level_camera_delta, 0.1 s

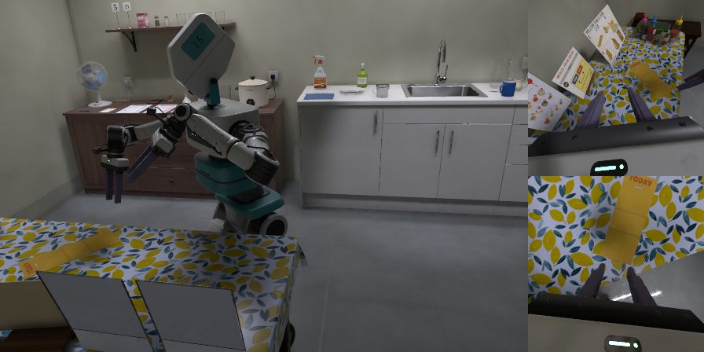R -635 671 1473, -15 96 -23, -76 4 65, 53. L -444 470 1203, -72 67 -20, -27 0 96, 55. Base. Camera 825, -2 38 92, 100 6 0

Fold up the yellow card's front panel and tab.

R503556492513510490500 L500500500500500500500 B500500500
